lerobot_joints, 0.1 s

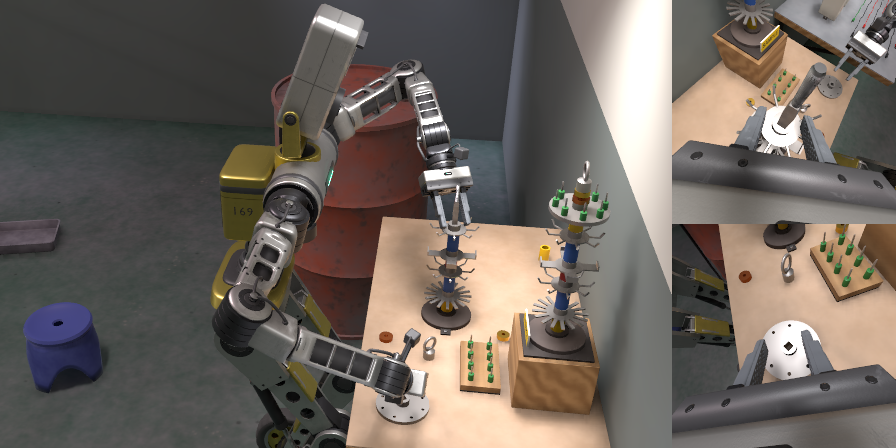R joints 77 96 -104 106 -43 60 -99, 310 -340 81, 9 72 -68, 99 -13 0, 46. L joints 113 45 -104 125 -88 38 17, 396 1 264, 28 -67 -69, -92 -39 0, 46. Torso joints 361. Base. Camera 339 -1601 1205, -11 85 -52, 99 14 1
{"right_j1.pos": 76.6, "right_j2.pos": 96.4, "right_j3.pos": -103.8, "right_j4.pos": 106.0, "right_j5.pos": -42.9, "right_j6.pos": 59.5, "right_j7.pos": -98.8, "right_grip.pos": 41, "left_j1.pos": 112.6, "left_j2.pos": 44.6, "left_j3.pos": -103.6, "left_j4.pos": 125.4, "left_j5.pos": -87.8, "left_j6.pos": 37.5, "left_j7.pos": 17.4, "left_grip.pos": 42, "t1.pos": 361.0, "forward.pos": 0.0, "left.pos": 0.0, "turn_left.pos": 0.0}

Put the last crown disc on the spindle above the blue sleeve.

{"right_j1.pos": 76.6, "right_j2.pos": 96.4, "right_j3.pos": -103.7, "right_j4.pos": 106.0, "right_j5.pos": -42.9, "right_j6.pos": 59.5, "right_j7.pos": -98.8, "right_grip.pos": 41, "left_j1.pos": 112.7, "left_j2.pos": 44.7, "left_j3.pos": -103.5, "left_j4.pos": 125.4, "left_j5.pos": -87.6, "left_j6.pos": 37.6, "left_j7.pos": 17.3, "left_grip.pos": 42, "t1.pos": 361.0, "forward.pos": -0.2, "left.pos": 0.0, "turn_left.pos": 0.0}
